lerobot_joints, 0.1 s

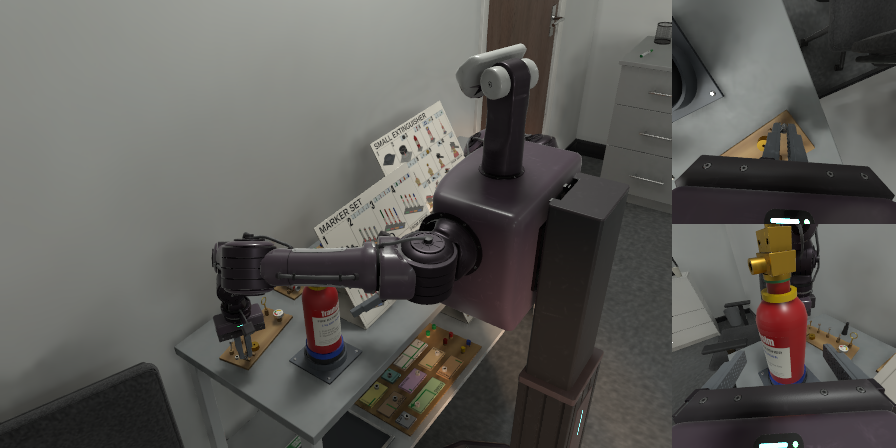R joints 66 42 -117 128 23 -28 -126, 369 96 174, 47 81 -35, 87 -49 1, 110. L joints 94 38 -126 78 -58 10 -79, 544 284 45, 0 0 -100, 50 87 0, 9. Torso joints 725. Base. Camera -350 924 1084, 56 -63 -54, -77 -63 -7
{"right_j1.pos": 65.6, "right_j2.pos": 41.9, "right_j3.pos": -117.0, "right_j4.pos": 127.5, "right_j5.pos": 22.5, "right_j6.pos": -28.2, "right_j7.pos": -126.2, "right_grip.pos": 100, "left_j1.pos": 94.5, "left_j2.pos": 38.3, "left_j3.pos": -125.5, "left_j4.pos": 77.5, "left_j5.pos": -58.2, "left_j6.pos": 9.7, "left_j7.pos": -78.9, "left_grip.pos": 8, "t1.pos": 724.6, "forward.pos": 0.0, "left.pos": 0.0, "turn_left.pos": 0.0}

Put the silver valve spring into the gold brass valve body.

{"right_j1.pos": 65.6, "right_j2.pos": 41.9, "right_j3.pos": -117.0, "right_j4.pos": 127.6, "right_j5.pos": 22.6, "right_j6.pos": -28.2, "right_j7.pos": -126.2, "right_grip.pos": 100, "left_j1.pos": 98.0, "left_j2.pos": 39.0, "left_j3.pos": -123.8, "left_j4.pos": 81.7, "left_j5.pos": -62.0, "left_j6.pos": 9.7, "left_j7.pos": -76.5, "left_grip.pos": 6, "t1.pos": 724.7, "forward.pos": 0.0, "left.pos": 0.1, "turn_left.pos": 0.0}
